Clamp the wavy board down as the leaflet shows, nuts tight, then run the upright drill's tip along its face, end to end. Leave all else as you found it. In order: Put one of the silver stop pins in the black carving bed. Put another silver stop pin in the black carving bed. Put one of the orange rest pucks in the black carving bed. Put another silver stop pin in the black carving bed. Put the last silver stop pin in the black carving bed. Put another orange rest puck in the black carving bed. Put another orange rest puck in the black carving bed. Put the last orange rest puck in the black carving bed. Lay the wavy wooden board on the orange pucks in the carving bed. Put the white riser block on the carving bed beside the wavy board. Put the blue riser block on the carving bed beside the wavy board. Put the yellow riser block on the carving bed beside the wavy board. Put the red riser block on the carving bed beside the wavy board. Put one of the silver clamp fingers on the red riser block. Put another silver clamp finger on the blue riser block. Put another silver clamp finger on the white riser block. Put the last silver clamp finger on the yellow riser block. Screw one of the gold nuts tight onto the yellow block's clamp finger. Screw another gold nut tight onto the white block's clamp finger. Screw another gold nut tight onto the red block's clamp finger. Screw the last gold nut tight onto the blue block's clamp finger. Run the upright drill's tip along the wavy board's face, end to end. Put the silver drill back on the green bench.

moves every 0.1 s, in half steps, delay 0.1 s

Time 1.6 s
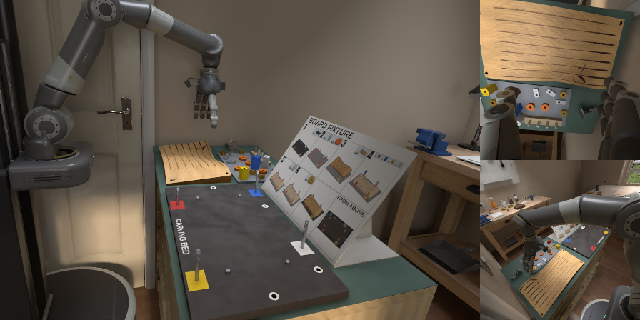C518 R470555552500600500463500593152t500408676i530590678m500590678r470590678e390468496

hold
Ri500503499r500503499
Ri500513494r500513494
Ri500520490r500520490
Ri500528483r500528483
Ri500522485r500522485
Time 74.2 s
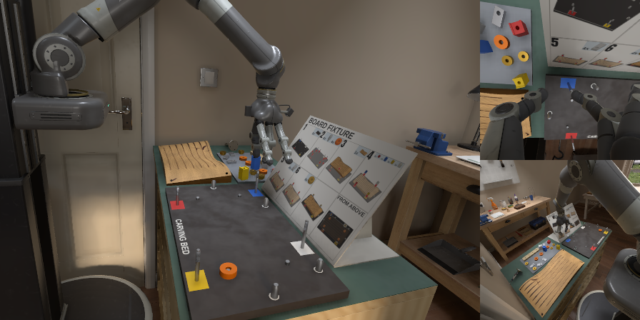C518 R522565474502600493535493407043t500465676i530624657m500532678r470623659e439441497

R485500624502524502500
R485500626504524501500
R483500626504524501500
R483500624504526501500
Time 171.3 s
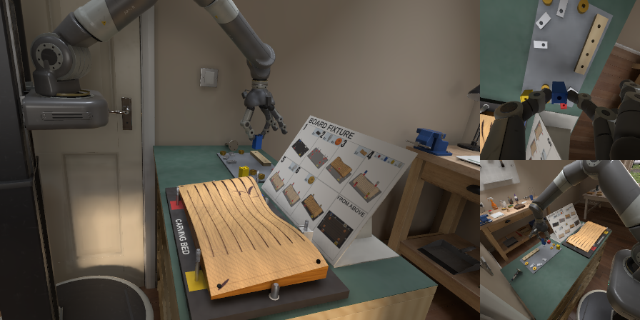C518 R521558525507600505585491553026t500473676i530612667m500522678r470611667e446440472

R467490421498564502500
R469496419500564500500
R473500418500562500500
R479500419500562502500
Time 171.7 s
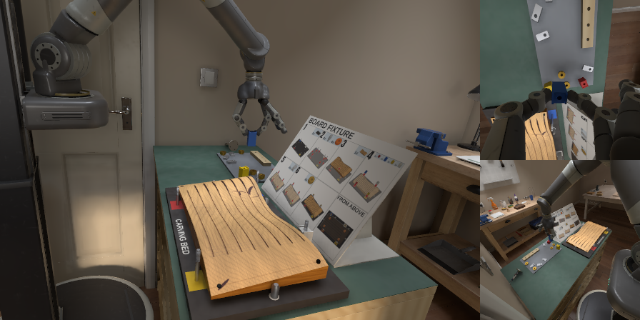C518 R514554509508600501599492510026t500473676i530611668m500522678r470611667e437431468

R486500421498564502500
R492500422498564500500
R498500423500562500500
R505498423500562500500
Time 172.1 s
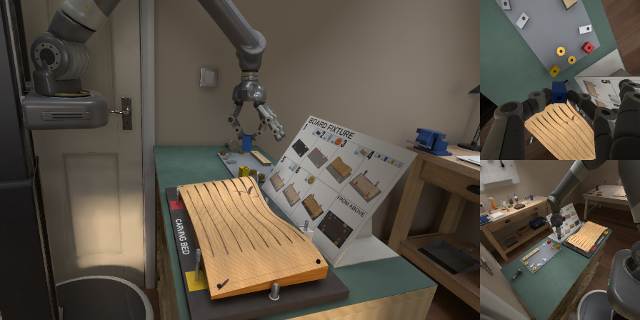C518 R511554491508600497592492462026t500473676i530611668m500522678r470611667e431426466

R511500426498562502500
R518500429498562502500
R522500430498562500500e514512489
R525502434500560498500
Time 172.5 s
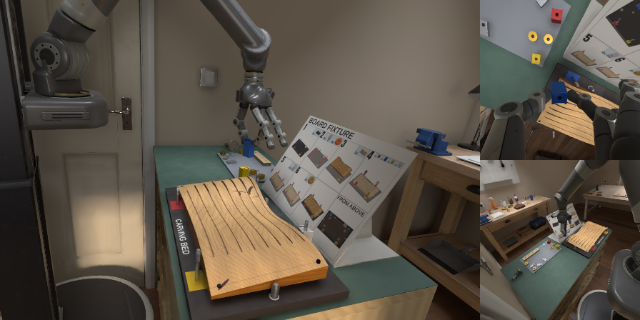C518 R513554477505600495569493428026t500473676i530611668m500522678r470611667e432427465

R522514446500546500500
R513526467498528500500
R507520486498512498500
hold
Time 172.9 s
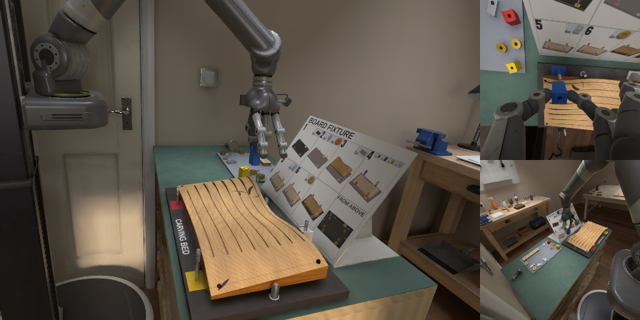C518 R518557463502600493533493406026t500473676i530611668m500522678r470611667e436430463

R498498500500500500500
hold
hold
hold
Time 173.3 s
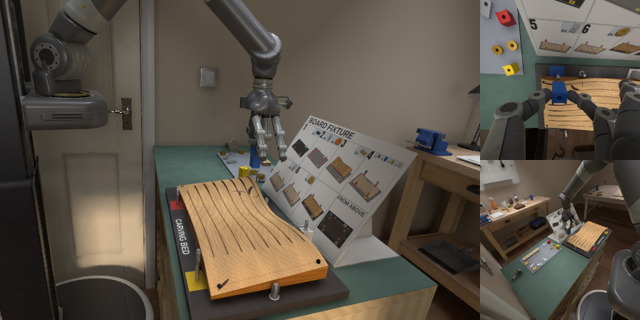C518 R518558463502600493532492406026t500473676i530611668m500522678r470611667e437431463

hold
R511502504
R522506506
R520510506
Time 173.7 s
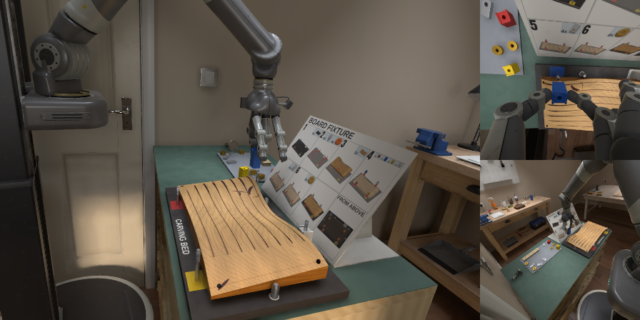C518 R518558463502600493532492406026t500473676i530611668m500522678r470611667e437431463

R511512504
R502510500500498498500
R498508498
R498508498
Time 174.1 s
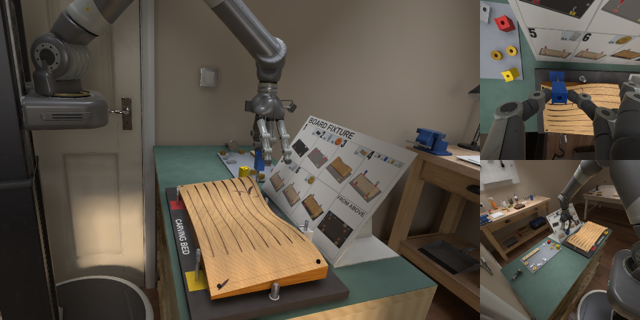C518 R521560464502600492533492406026t500473676i530611668m500522678r470611667e440434464

R500510500
R500516500
R500522500
R500526500
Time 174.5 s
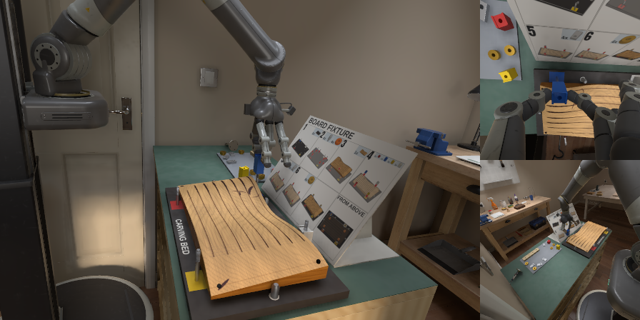C518 R521563463503600492533492406026t500473676i530611668m500522678r470611667e441435464

R500526500
R500528500
R500530500
R500532500
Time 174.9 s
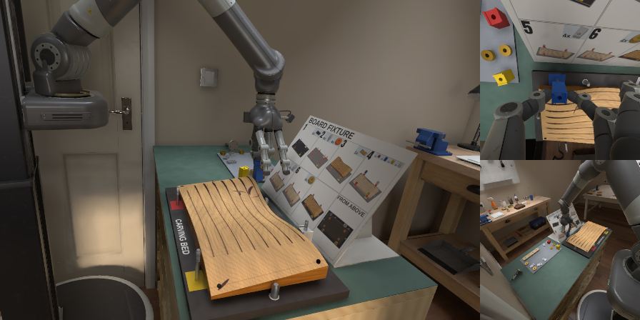C518 R521569464502600492533492406026t500473676i530611668m500522678r470611667e443437464

R500532500
R500530500
R500528500
R500524500
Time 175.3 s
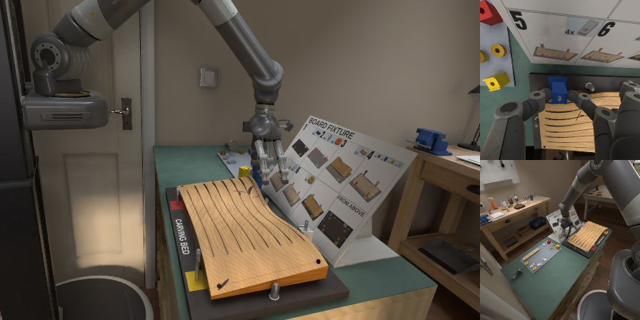C518 R521576463503600492533492406026t500473676i530611668m500522678r470611667e447441464

R500518500
R498510500
hold
hold
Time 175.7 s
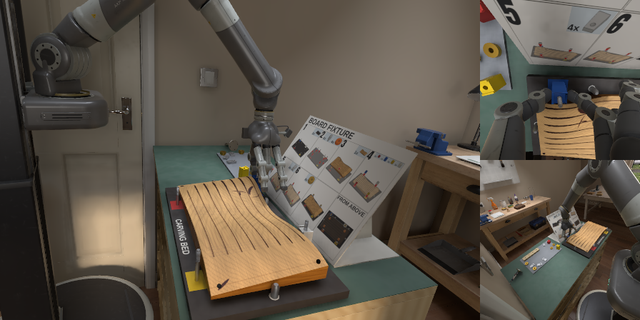C518 R521580463503600492533492406026t500473676i530611668m500522678r470611667e448443464

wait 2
Rt500502500m500498500
Rt500499500m500499500
Rt500498500m500501500
Rt500497500m500503500
Rt500496500m500504500
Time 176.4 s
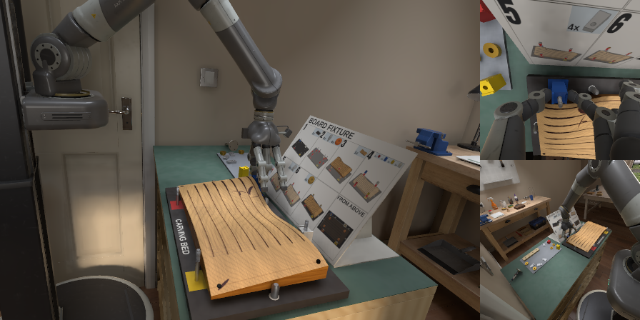C518 R521580463503600492533492406027t500472676i530611668m500523678r470611667e448443464

Rt500498500
Ri500505496m500503500r500506496
Ri500509493r500509493
Ri500511492r500510492
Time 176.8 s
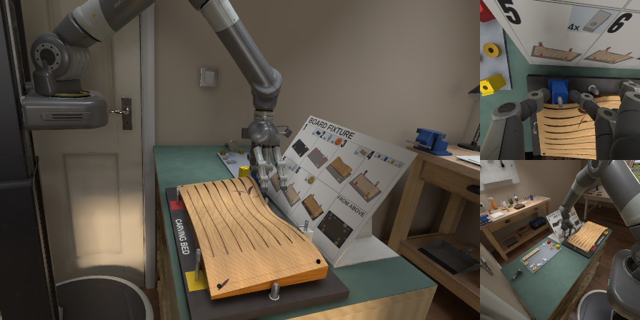C518 R521580463503600492533492406034t500470676i530612667m500527678r470612667e448443464

Ri500509493r500508494
Rr500505496
Ri500502498r500503498
R500484500t500495500i500501499m500505500
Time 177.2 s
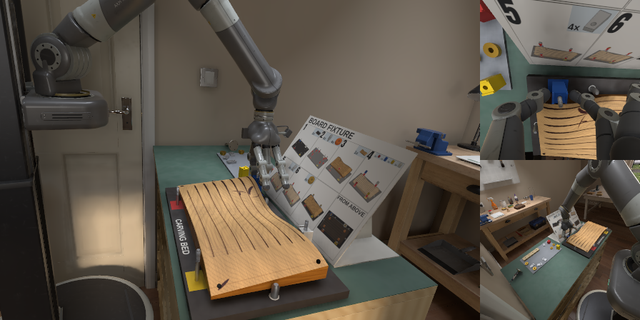C518 R521580463503600492533492406035t500470676i530624658m500528678r470623658e448443464

R500458500r500501499e482480492
R497434496
R494422489
R483434475498486500500
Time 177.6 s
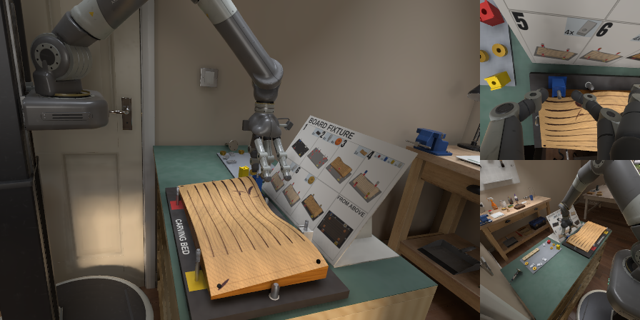C518 R521574463503600492533492406042t500466676i530624657m500532678r470624657e444438463

R468462454496462499500
R456486436495446497500
R449496423495442497500
R447498421495442497500
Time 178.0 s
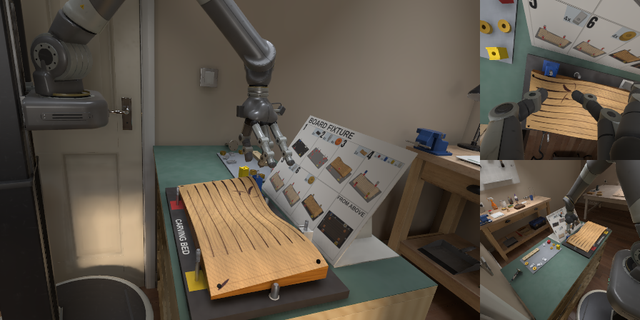C518 R515563454507599491555489417045t500465676i530624657m500533678r470625657e435430458

R447500421495444495500
R447500421495444495500
R447500423497444495500e449482439
R450500427497448495500e449486441
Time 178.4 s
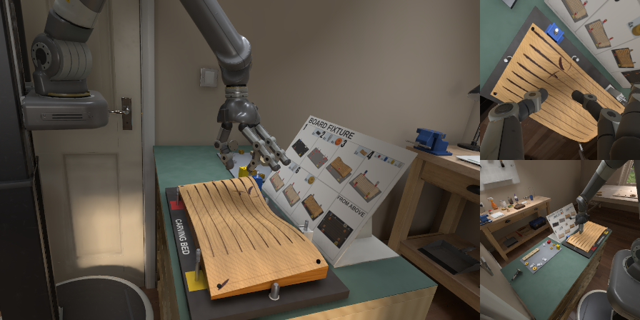C518 R503562436515599492585483449045t500465676i530624657m500533678r470625657e424424448

R453500430499452494500e456490454
R456500436499454494500e459492461
R458500437499454494500e461496459
R460500437501456496500e462500455
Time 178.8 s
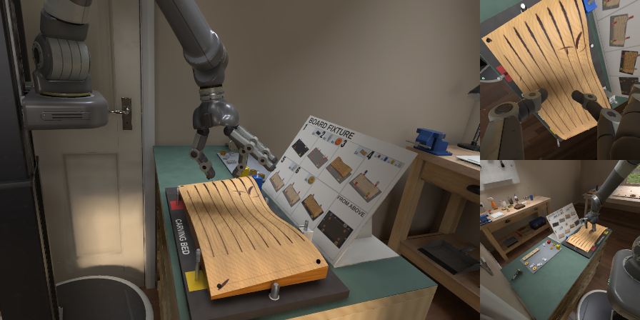C518 R493562421522598497596478485045t500465676i530624657m500533678r470625657e414421437

R461502439501456496500e460506447
R464506446501454494500e458512437
R467512452501456494500
R476528462501472496500
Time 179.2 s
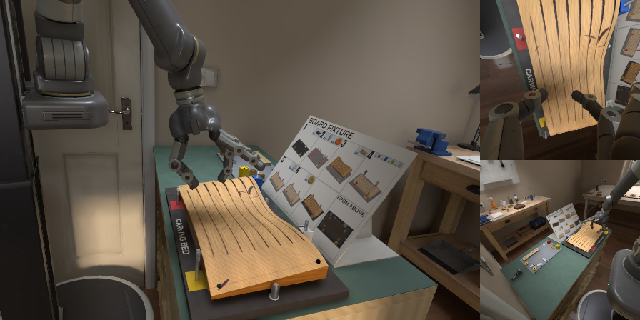C518 R486563410525597504596475515045t500465676i530624657m500533678r470625657e405422425

R485544475
R494534489
R497512496
R498500500
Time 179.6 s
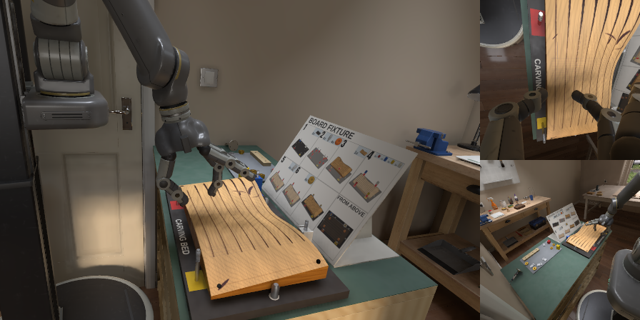C518 R481570402526596509591472531045t500465676i530624657m500533678r470625657e403427416

hold
hold
hold
hold
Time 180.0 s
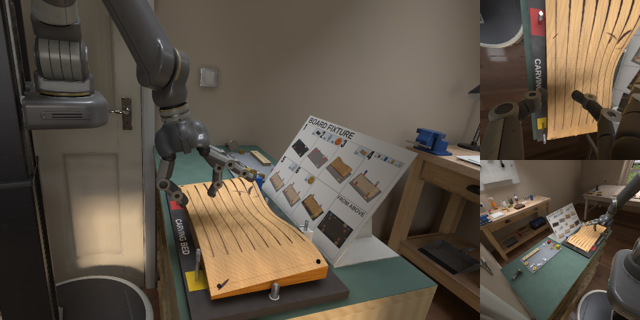C518 R481570402526596509591472530045t500465676i530624657m500533678r470625657e403427416

R500518500
R500536500
R500538500
R500528500
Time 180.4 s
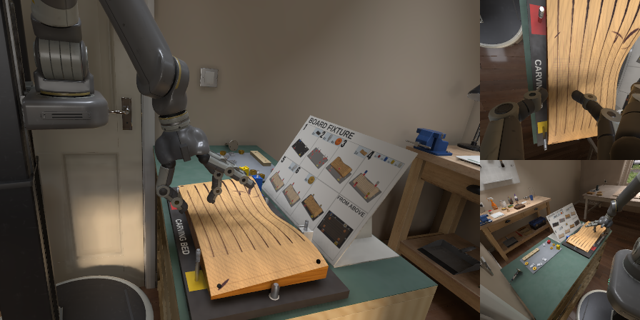C518 R481575402526596509591472530045t500465676i530624657m500533678r470625657e405429414

R500522500
R500520500
R504512501
R507504505
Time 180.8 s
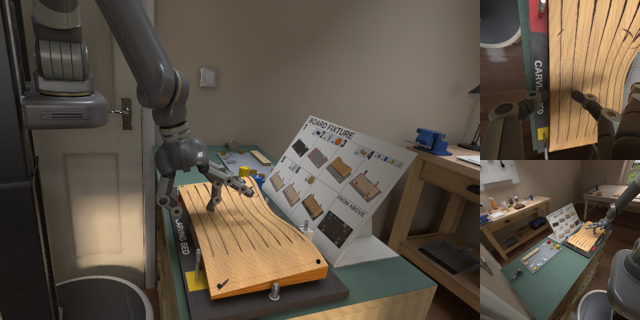C518 R481580402526596509591472530045t500465676i530624657m500533678r470625657e408432411

R509500504
R511500504
R511500502
R511500504t500502500
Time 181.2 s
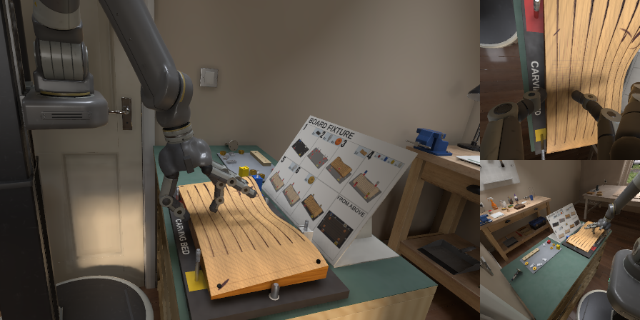C518 R483580403526596509591472530047t500463676i530624657m500533678r470625657e409433411

R509500502500498500500
Rt500504500
Rt500505499
R502500502t500506499
hold
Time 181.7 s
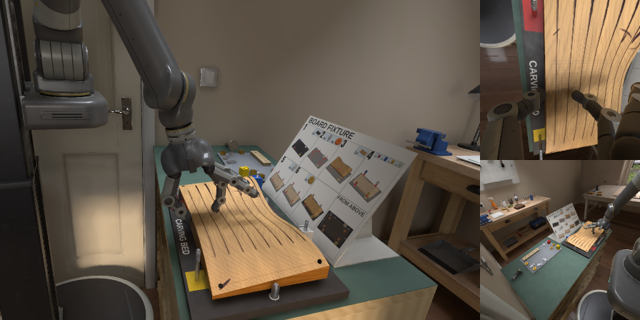C518 R484580403526596509591473531047t500462676i530624657m500533678r470625657e410433412

Rt500506499
Rt500507499
hold
Rt500508499
R498500500
R491500498t500508498
R489498496
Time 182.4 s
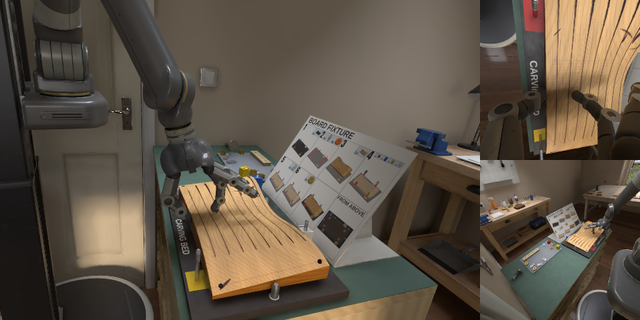C518 R483580403526596509591473531045t500464676i530624657m500533678r470625657e410433412

R487494497
R491474498
R499454504t500500501m500499500
R508452527498498502500t500501501i500498502m500494499r500497503
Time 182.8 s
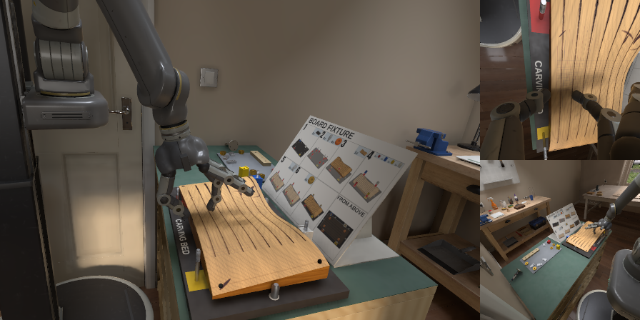C518 R481578402526596509591472531039t500470675i530624657m500533678r470625657e407431412

R517466554499496504500t500498501i500500499m500497499r500501500
R529484582499494504500m500498500
R534494603499490506500i500501499r500501499
R536498613497490507500i500503497
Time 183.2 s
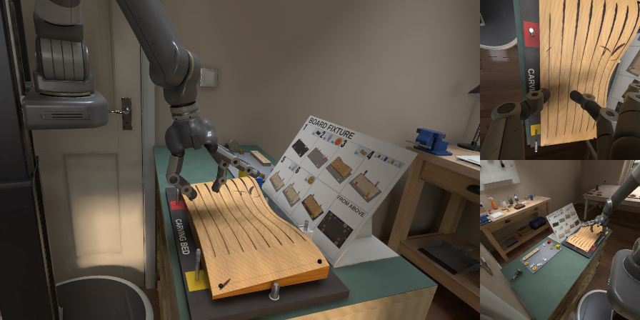C518 R484570413524597509591474534036t500469675i530622660m500529678r470625657e408426421

R536500613497490507500i500503497
R536500613497490507500i500505496r500502498
R537498611497490507500i500503497
R537500611497490507500
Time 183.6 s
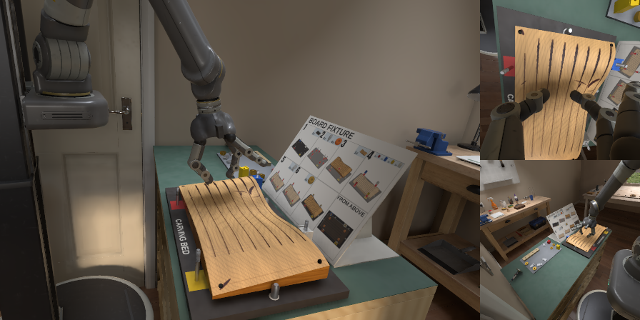C518 R492570438518598509589480541038t500469676i530620661m500530678r470623659e419424435

R538500613497490505500i500504496
R538500613497490505500i500503497
R535500611497490505500
R536500613497490505500
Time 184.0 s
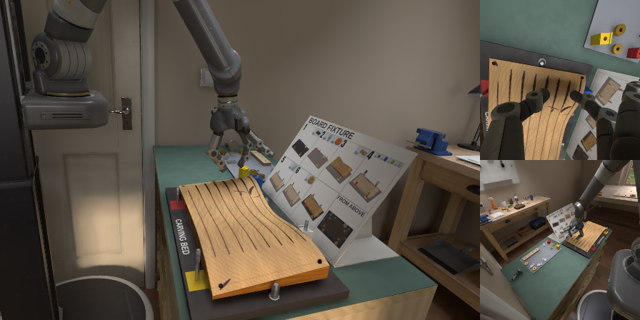C518 R500570463513599507586485548038t500469676i530620661m500530678r470623659e428426449

R537500611497490507500i500503497e539524551
R535504607497488507500e540530547
R533514597497490505500i500503497e540532547
R522532567496494503500i500506495e540534537
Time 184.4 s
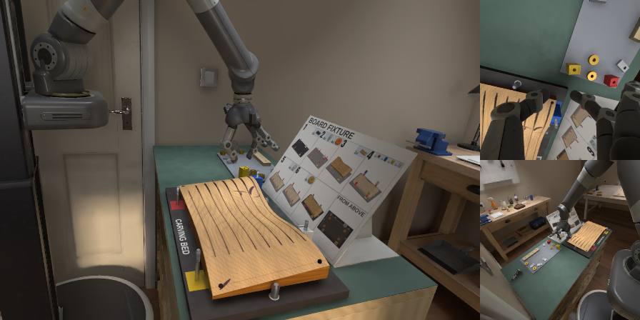C518 R508571487507600506583491555038t500469676i530619662m500530678r470623659e437431461

R511546534
R504532511i500505496
R500510502i500503497
R498500500502500498500
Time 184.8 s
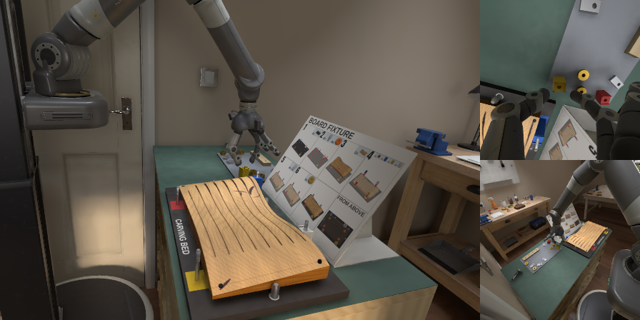C518 R511578497505600504581493558038t500469676i530623658m500530678r470623659e444438467

hold
hold
hold
hold
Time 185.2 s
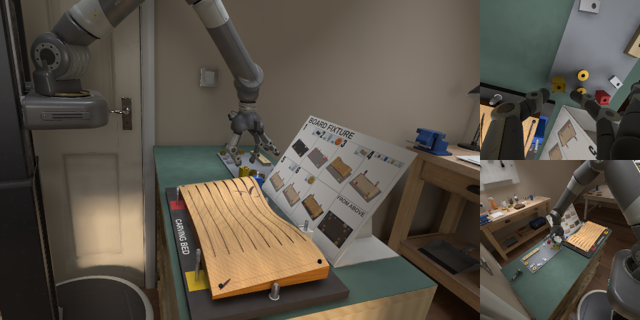C518 R511578497506600505581492558038t500469676i530624657m500530678r470623659e444438466

R500518500
R502536500t500503500m500495500r500502498
R502538500t500504500
R502526500m500495500
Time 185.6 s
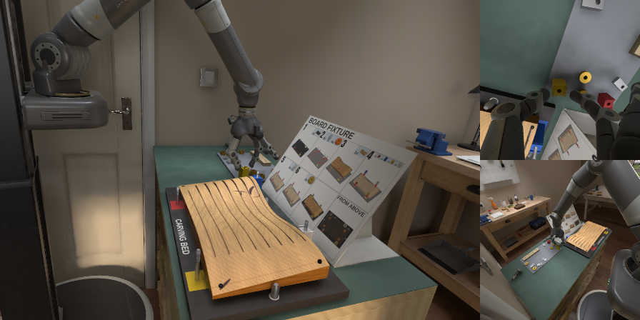C518 R511583497506600505581492558035t500470676i530625657m500528678r470622659e446440467

R500512498t500504501m500495500
Rt500504501m500496500
Rt500504500
Rt500502499i500498501m500496498r500502498
Ri500494505m500495498r500499501
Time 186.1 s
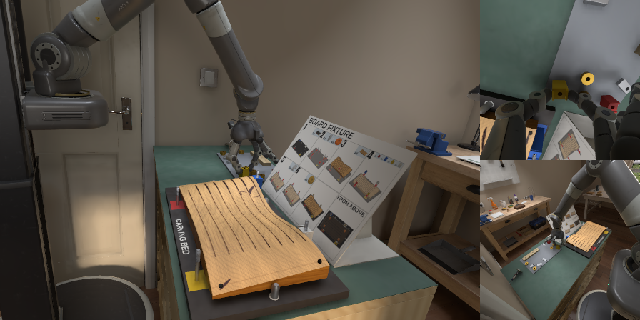C518 R511586497506600505581492558026t500473676i530625657m500523679r470622660e448442467

Rt500503499i500493506m500493498r500498502
Rt500504499r500497502
R500498500i500493505r500497502
R500484500i500493505m500495499
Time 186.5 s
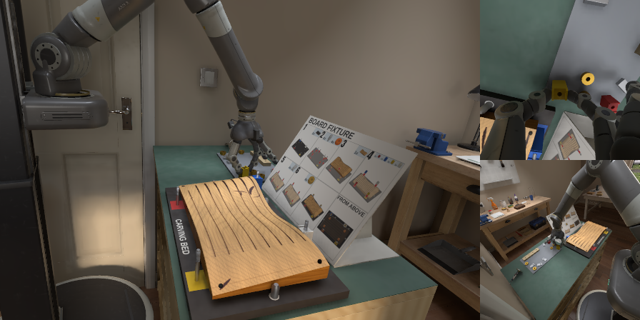C518 R511586497506600505581492558025t500473676i530618662m500522678r470619662e448442467

R500466500r500495504
R500438500r500494504
R500416498
R496406480500504500500
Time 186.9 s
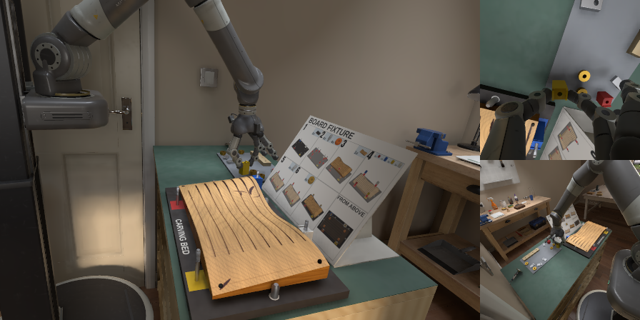C518 R511578497507600505581492558025t500474676i530612667m500522678r470614666e444438466

R489410459500512502500
R485440426500528502500
R479474398500542502500
R476494384500548502500
